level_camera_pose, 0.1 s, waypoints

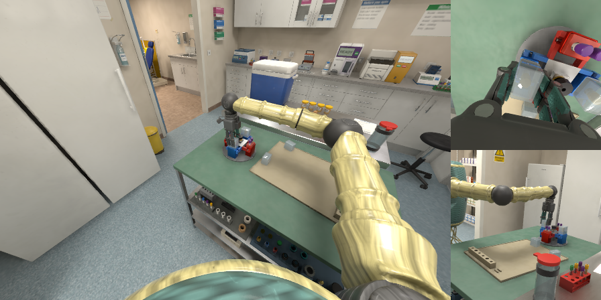R 45 521 710, 10 99 -6, 56 -1 83, 39. Base. Head -12 40. Camera 650, 0 64 77, 100 0 0
R511630427510599494556499583039 B500500500 E500500

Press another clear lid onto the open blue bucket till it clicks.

R512631427502600499556499583024 B500500501 E505500
